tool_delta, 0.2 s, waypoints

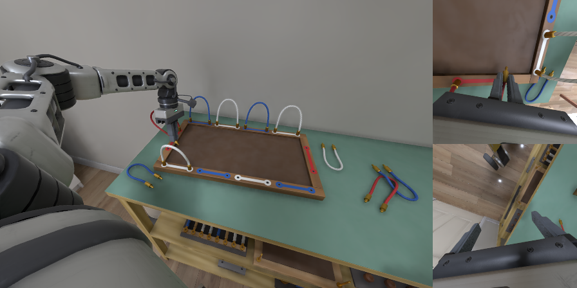R 387 245 -40, 0 100 0, -34 0 94, 110. L -162 391 482, 2 97 -24, -34 -22 -91, 11. Base. Head 35 41. Camera 1299, 0 66 75, 100 0 0

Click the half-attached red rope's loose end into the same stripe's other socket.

L498505498499484490489 B500500500
